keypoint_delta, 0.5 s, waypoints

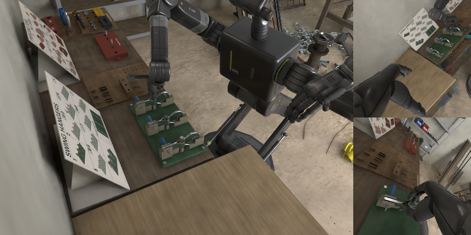R -82 782 909, 0 100 0, -20 0 98, 18, tips 15 31 124, 24 64 126, 6 64 125, -10 41 63, -22 39 56. L 382 549 583, 0 100 0, 98 0 22, 96, tips 15 12 123, 21 -106 124, 4 -106 125, -13 -107 122, -28 -104 102. Base. Camera 861, 2 71 71, 100 -2 0

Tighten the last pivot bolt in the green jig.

R501494501519499517481499484t500499500i500500500m500500500r500500502l500500502 L501500500 B500500500
